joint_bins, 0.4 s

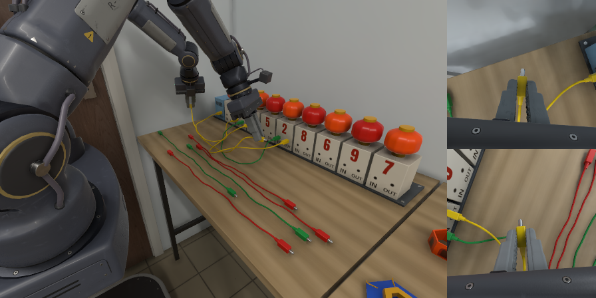R joints -35 59 -17 80 -34 54 111, 558 -66 105, 20 -35 -92, -90 -43 -4, 11. L joints -2 44 -12 88 -53 47 96, 560 354 104, 14 43 -89, 92 -39 -4, 11. Torso joints 495. Base. Camera 143 -515 379, 49 74 -46, 82 -57 -5

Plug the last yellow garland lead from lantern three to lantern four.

128 134 141 115 117 113 94 0 132 130 141 125 112 118 90 0 127 128 128 128
